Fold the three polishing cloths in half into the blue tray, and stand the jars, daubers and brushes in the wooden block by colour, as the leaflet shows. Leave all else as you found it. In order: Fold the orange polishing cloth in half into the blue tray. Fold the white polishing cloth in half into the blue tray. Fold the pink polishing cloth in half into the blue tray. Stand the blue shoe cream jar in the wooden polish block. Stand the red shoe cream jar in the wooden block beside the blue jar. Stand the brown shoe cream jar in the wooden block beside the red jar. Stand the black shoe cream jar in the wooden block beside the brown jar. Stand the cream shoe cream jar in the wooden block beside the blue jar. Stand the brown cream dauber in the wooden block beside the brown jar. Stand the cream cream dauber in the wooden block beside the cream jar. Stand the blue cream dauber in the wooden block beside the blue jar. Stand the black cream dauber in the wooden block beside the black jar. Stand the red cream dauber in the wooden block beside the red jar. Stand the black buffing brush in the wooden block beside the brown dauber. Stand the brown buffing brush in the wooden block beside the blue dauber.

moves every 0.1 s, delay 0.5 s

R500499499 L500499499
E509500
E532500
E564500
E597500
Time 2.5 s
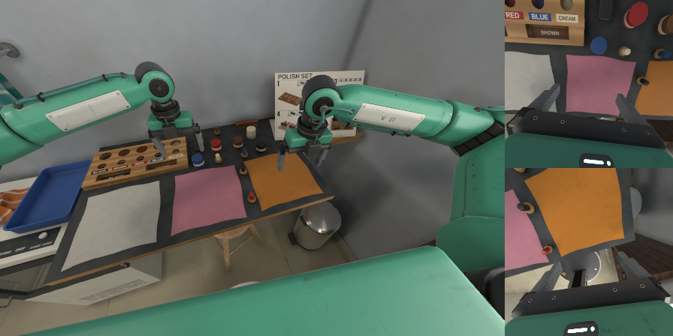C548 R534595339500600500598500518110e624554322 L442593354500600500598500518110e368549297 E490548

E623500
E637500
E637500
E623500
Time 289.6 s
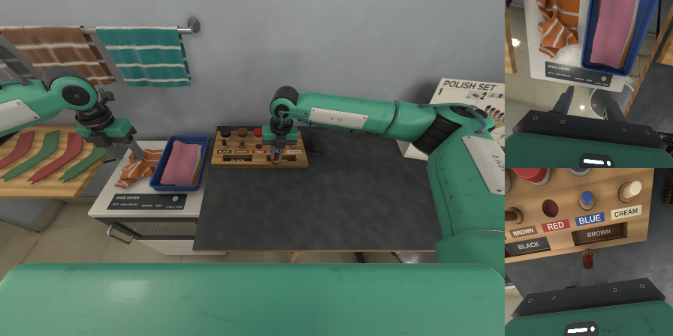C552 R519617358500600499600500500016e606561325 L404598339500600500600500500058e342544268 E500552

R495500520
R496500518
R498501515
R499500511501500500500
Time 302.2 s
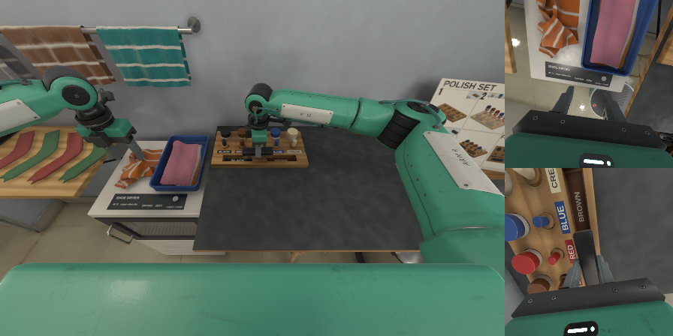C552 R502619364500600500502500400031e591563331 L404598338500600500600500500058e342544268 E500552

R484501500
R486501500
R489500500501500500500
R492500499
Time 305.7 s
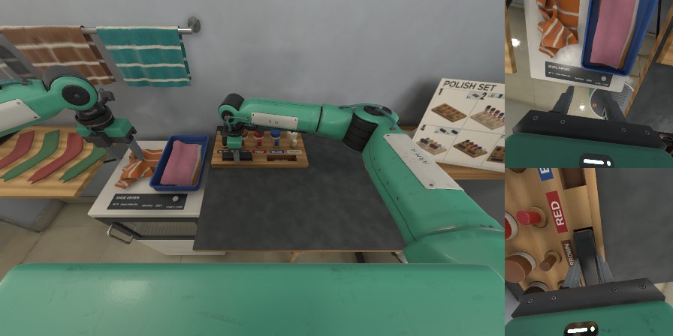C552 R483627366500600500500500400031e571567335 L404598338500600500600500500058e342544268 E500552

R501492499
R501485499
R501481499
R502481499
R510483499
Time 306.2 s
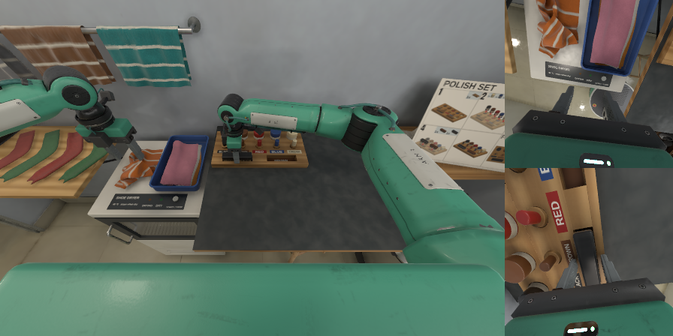C552 R483627366501600500500500400046e571567335 L404598338500600500600500500058e342544268 E500552

R520486500
R535488501
R549489502
R555491502
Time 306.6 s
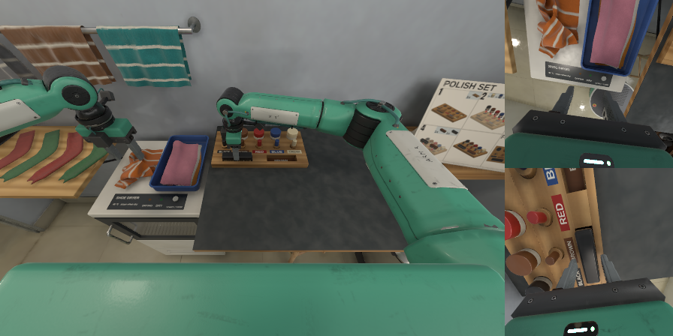C552 R483621366501600500500500400046e571565335 L404598338500600500600500500058e342544268 E500552

R555494502
R552496503
R548498503
R546498504
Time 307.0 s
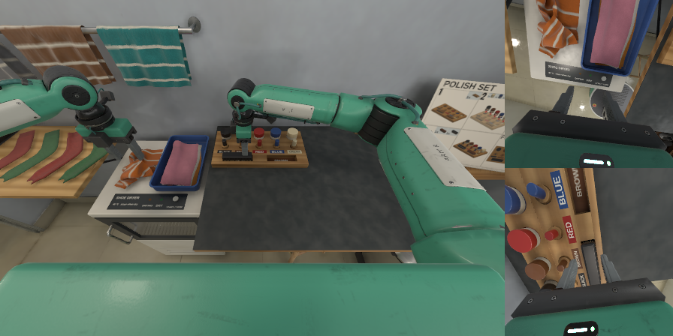C552 R494616366501600501500501400046e579561334 L404598338500600500600500500058e342544268 E500552

R547499506501500500500
R548499507
R549499508501501500503
R548498508502500500500
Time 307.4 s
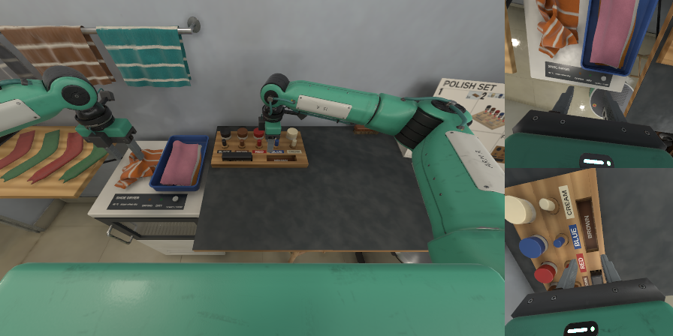C552 R517613368500600501500501400046e599560328 L404598338500600500600500500058e342544268 E500552

R548499509502500500500
R548499510502500500500
R548499511503500500500
R548499512503500499500
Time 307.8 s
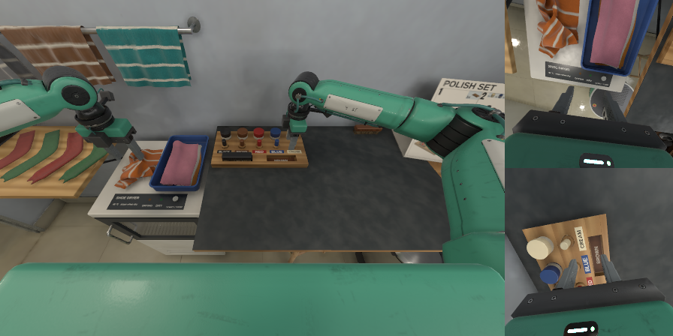C552 R537613371500600502500502400047e614560320 L404598338500600500600500500058e341544268 E500552

R547499512503500499500e517497483
R545498512503500500500e514496486
R546498512503500500503
R543499512503500500500
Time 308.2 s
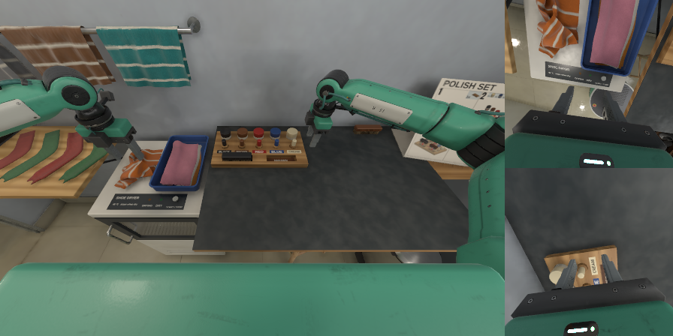C552 R558613375500600505500505400049e626560311 L404598338500600500600500500058e341544268 E500552

R542498513503500500500
R540500513502500500500
R538499513502500500500
R537499513503500499500
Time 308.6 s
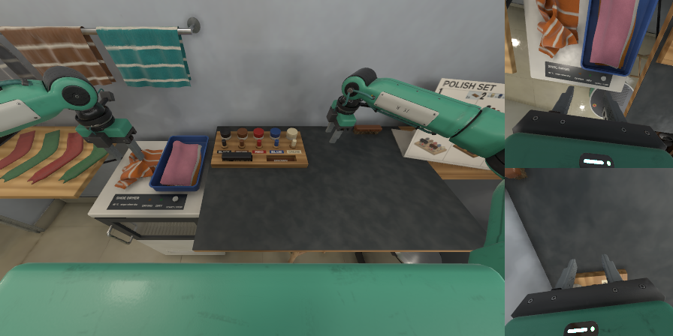C552 R576613380500600509500509400049e635559303 L404598339500600500600500500058e341544268 E500552

R535499513503500499500
R533500514503500500500
R532501515
R532503516502500500500
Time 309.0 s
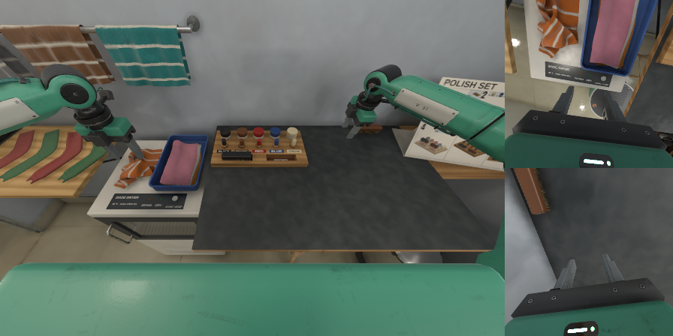C552 R597612387500599512500512401052e639558298 L404597339500600501600500500058e341544268 E500552

R531504518503500499500
R530505519503500499500e492500510
R528505519503500500500
R526506518
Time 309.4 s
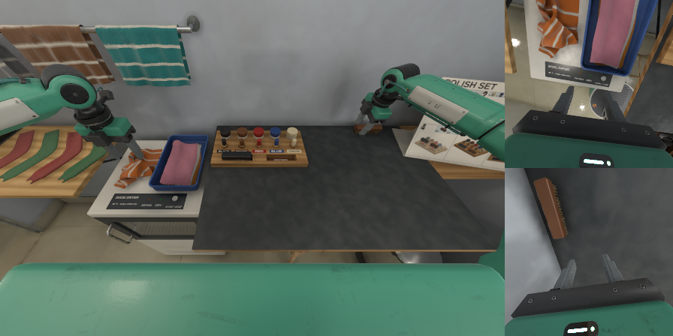C552 R610612393500599516500516401052e641559296 L404597339500600500600500500058e341544268 E500552

R522506515502500499500
R518504512502500499500
R514503509
R508501505
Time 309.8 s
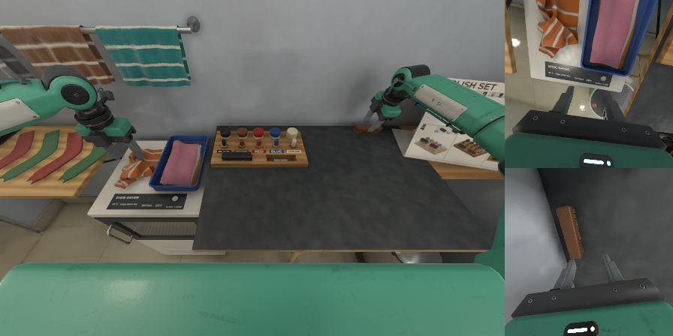C552 R626615402500598519500519402052e639560298 L404597339500600500600500500058e341544268 E500552

hold
R500498499501500500500
hold
hold
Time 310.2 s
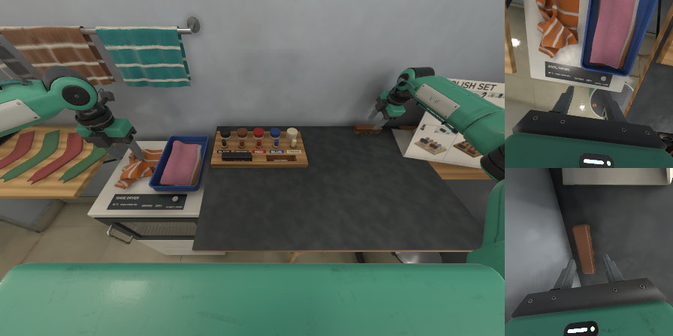C552 R635618408500598521500521402052e635561303 L404598338500600500600500500058e341544268 E500552

R500502499
R499505500
R499508501
R499509502
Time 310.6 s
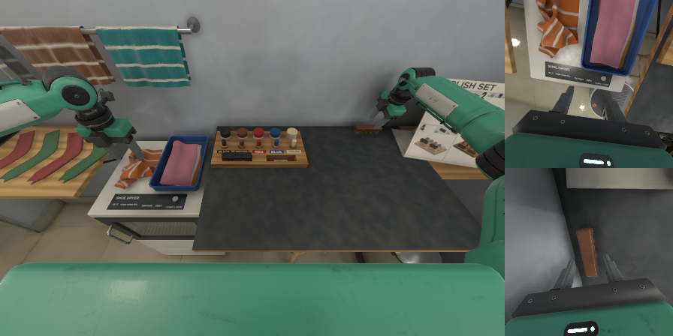C552 R636618410500598522501522402052e634562304 L404598338500600500600500500058e341544268 E500552

R499510502500501500500
R499511502
R499510501
R499508501500500500497
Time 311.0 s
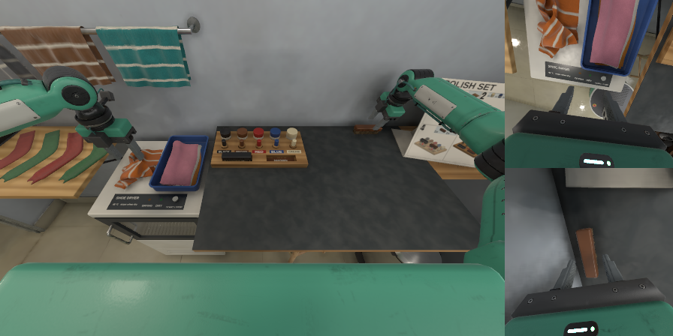C552 R636620410500597522500522403052e633562304 L404598338500600500600500500058e341544268 E500552

R499507500
R499505500
R500502500
hold
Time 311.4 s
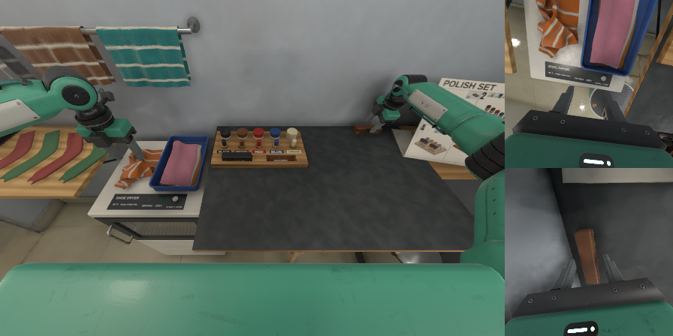C552 R636625411500598522500522402052e632564306 L404598338500600500600500500058e341544268 E500552

hold
hold
hold
hold
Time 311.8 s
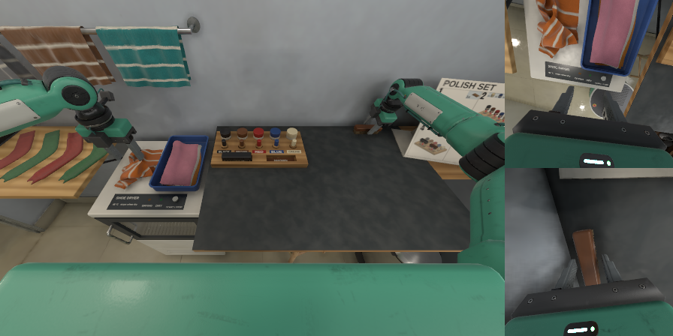C552 R636628412500598522499522402049e630566307 L404598338500600500600500500058e341544268 E500552

hold
R499499498
hold
R499499499
hold
hold
R500498499500500500492
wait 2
R499499498501500500492
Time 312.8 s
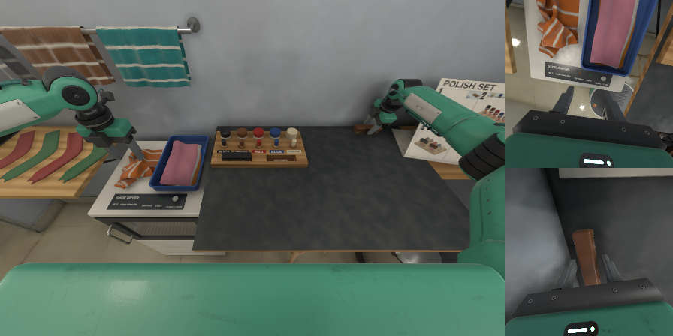C552 R635628412500598522499522402049e630566307 L404598338500600500600500500058e341544268 E500552

hold
R500500499500500500492
hold
hold
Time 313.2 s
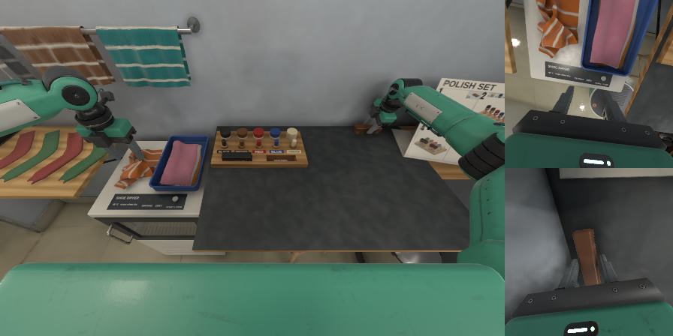C552 R635628412500598522499522402041e630566307 L404598338500600500600500500058e341544268 E500552

hold
R500500499500500500492
hold
hold
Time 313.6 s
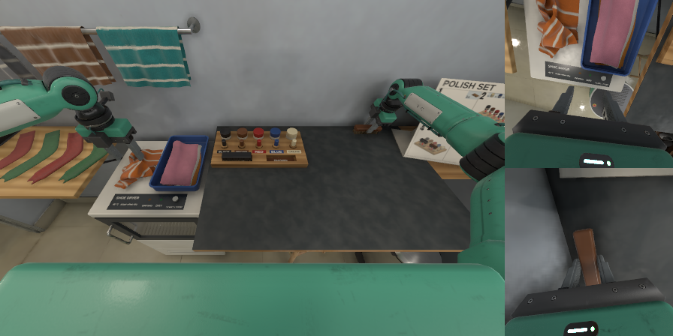C552 R635628412500597522499522403033e631566307 L404598339500600501600500500058e341544269 E500552

R500497498
R500493497
R500491496
R499489494500500500492
R495489492
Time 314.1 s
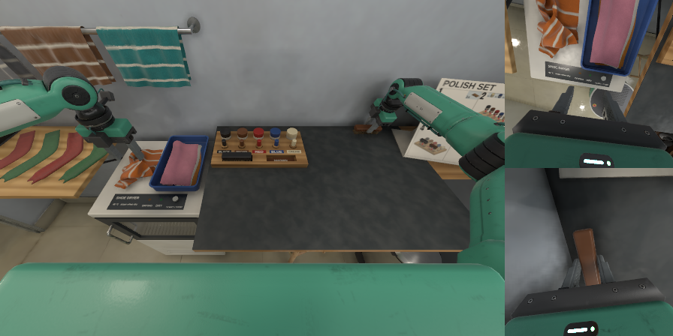C552 R635628412500598522499522402032e630566307 L404598339500600500600500500058e341544269 E500552

R491491490
R486493487498500500500
R481495484497500500500
R477495483497500500500
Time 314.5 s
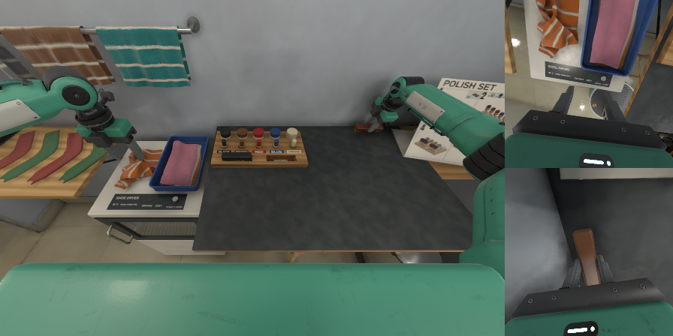C552 R635626411500598522500522402031e632565305 L404598338500600500600500500058e341544268 E500552

R477495483497500500500
R480496486497500501500
R485497489
R492498493499500500500
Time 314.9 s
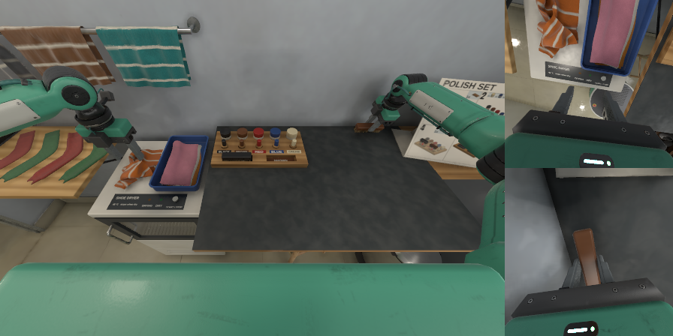C552 R631622407500598521500521402031e635563302 L404598338500600500600500500058e341544268 E500552

R497499497499500500500
hold
hold
R494498494
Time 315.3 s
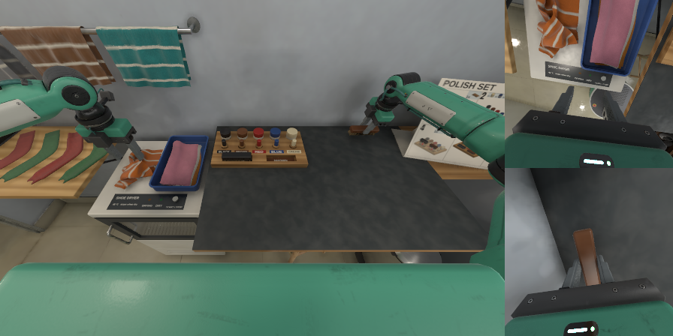C552 R622621401500599517500517401031e638562299 L404598338500600500600500500058e341544268 E500552

R487498488499500500500
R482498484498500500500
R480498483497500500500
R477497481497500500500
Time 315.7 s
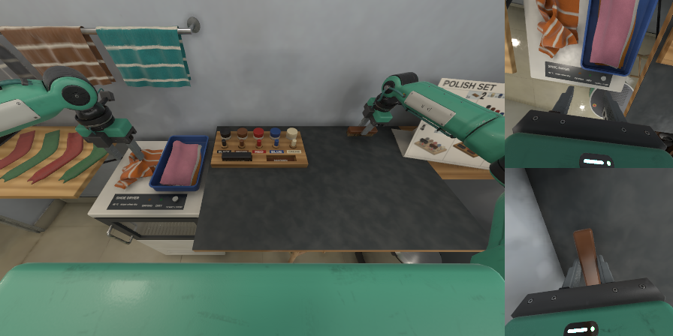C552 R620621399500599515499515401031e638562299 L404598339500600500600500500058e341544268 E500552

R475497480497500500500
R474497479497500500500e501496499
R473497479
R473497480498500501500
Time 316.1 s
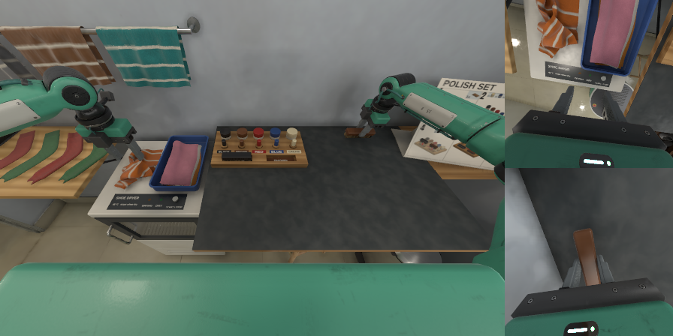C552 R615620395500599514499514401031e639562297 L404598338500600500600500500058e341544268 E500552

R473498481497500501500
R472498482497500500500
R471498483497499500500
R470497483
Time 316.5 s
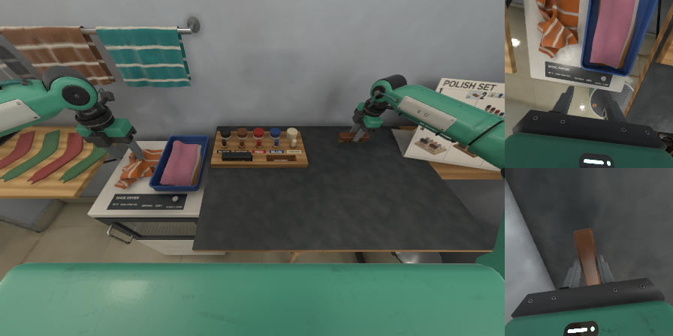C552 R604620387501600510499510400031e640561296 L404598339500600500600500500058e341544268 E500552

R469497482498500500500
R468497482498500500500
R467498483498500500500
R468498485498500500500
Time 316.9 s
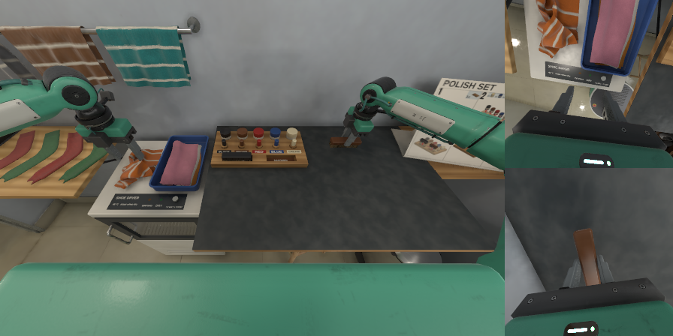C552 R592619379500600506499506400031e640561296 L404598339500600500600500500058e341544268 E500552

R469498487e489498513
R469498490499500501500
R471498494
R472500496
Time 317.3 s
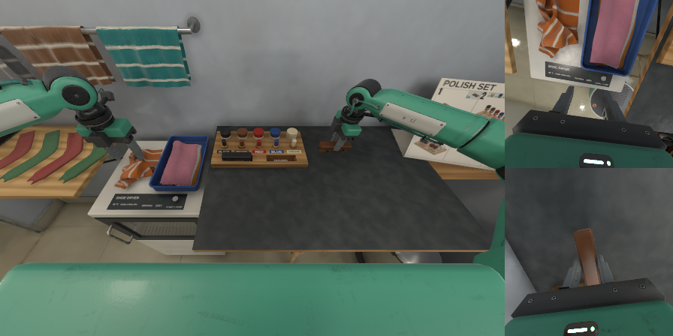C552 R581618373501600503500503400031e638561299 L404598339500600500600500500058e341544268 E500552

R473500498
R474500498
R473499498
R474500499499500500500
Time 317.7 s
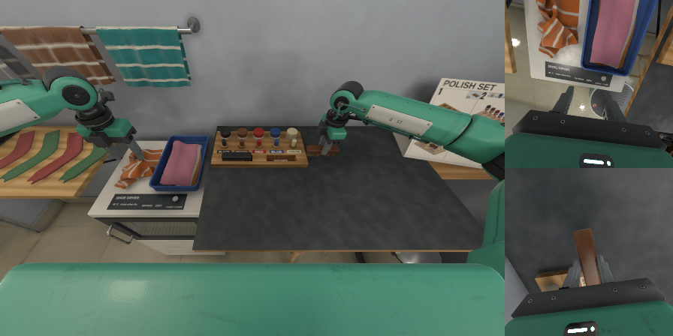C552 R565618367500600501500501400031e634561304 L404598339500600500600500500058e341544268 E500552

R474500499
R475500498
R476500498
R478500499
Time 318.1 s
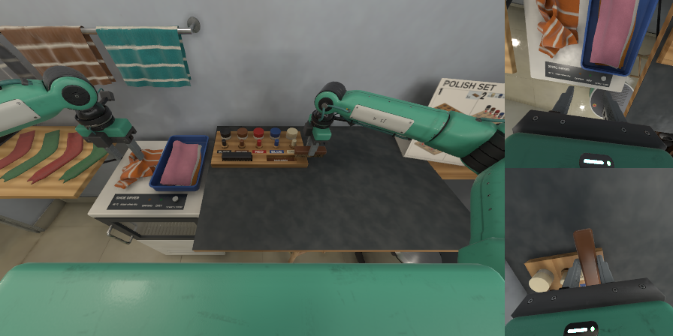C552 R553618366500600501500501400031e628562310 L404598339500600500600500500058e341544268 E500552

R480500499
R482500499
R484500499
R487500499e489497507
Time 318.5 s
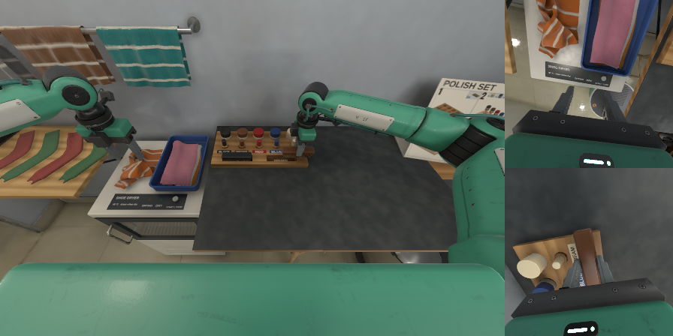C552 R543619365500600499500499400031e620563316 L404598338500600500600500500058e341544268 E500552

R490500498e490498506
R495499499
hold
hold
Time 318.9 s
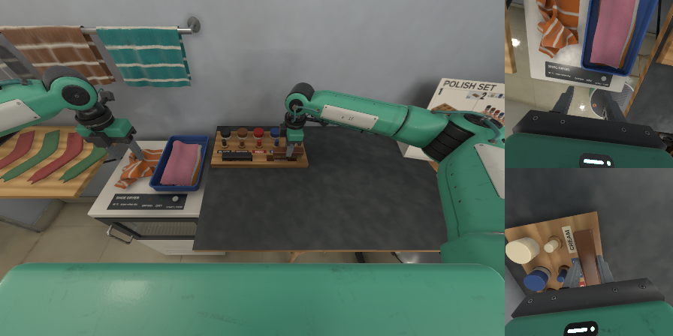C552 R532619365500600499500499400031e613564321 L404598338500600500600500500058e341544268 E500552

hold
hold
hold
R502500499
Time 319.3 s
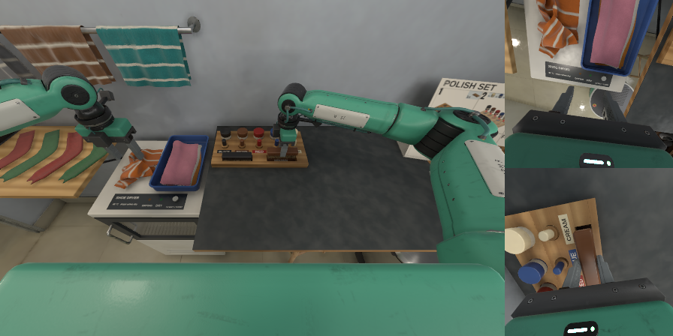C552 R527619365500600500500500400031e610563323 L404597338500600500600500500058e342544268 E500552

hold
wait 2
R501500499
R501502499
R502503499
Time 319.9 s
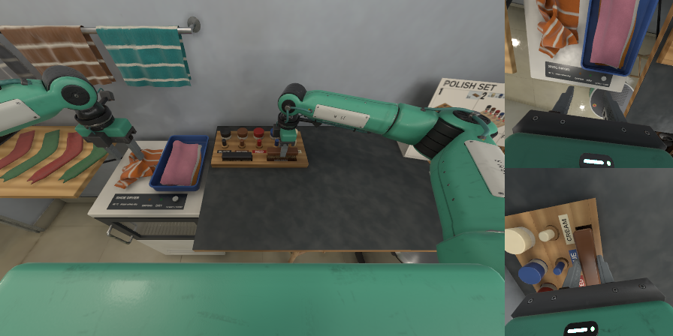C552 R527620365500600500500500400031e610563323 L404598338500600500600500500058e342544268 E500552

R502504499
R501504499
R501504499
R501502499
R501502499
hold
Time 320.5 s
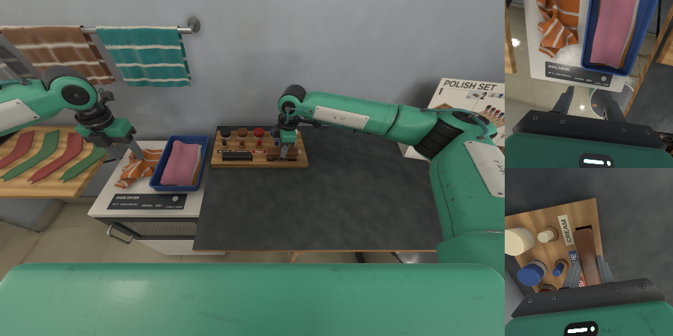C552 R528621365500600499500499400031e610564322 L404598338500600500600500500058e342544268 E500552

hold
hold
R501500499
R501502499
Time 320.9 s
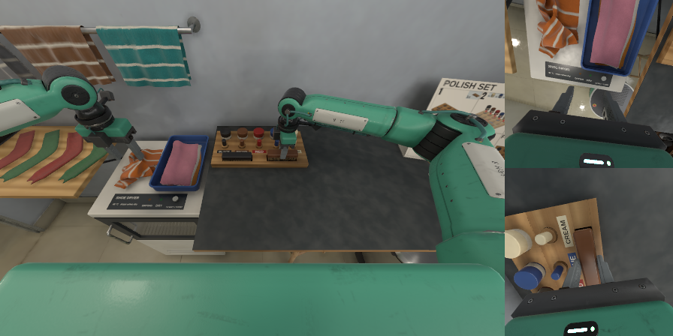C552 R528623365500600500500500400031e610565322 L404598338500600500600500500058e342544268 E500552

R501503499
R501503499
R501504499
R501504499
R501503499
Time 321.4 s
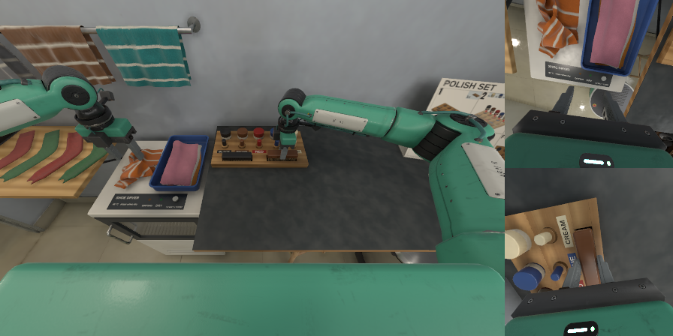C552 R528623365500600500500500400031e610565322 L404598338500600500600500500058e342544268 E500552

hold
R501500499
hold
hold
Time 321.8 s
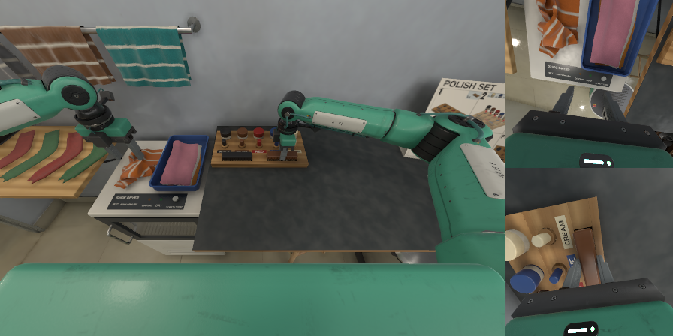C552 R528625365500600500500500400031e610566322 L404598338500600500600500500058e342544268 E500552

R501501499500500500515
hold
hold
hold
hold
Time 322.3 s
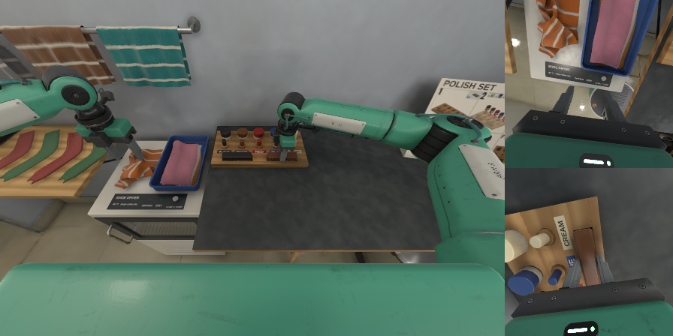C552 R528626366500600500500500400031e610566322 L404598339500600500600500500058e342544268 E500552

hold
R501493499
R501487499
R501483499
R501481498500500500503
R505478496
